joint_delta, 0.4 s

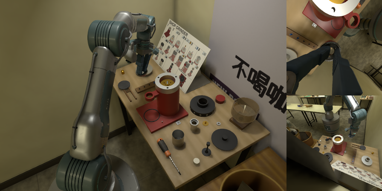R joints -55 47 71 8 78 -68, 356 519 245, -26 -14 -96, -82 -49 30, 13. Torso joints 201. Base. Camera 163 -330 980, 15 67 -73, 94 -32 -10

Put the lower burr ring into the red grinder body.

R598465541469509413508
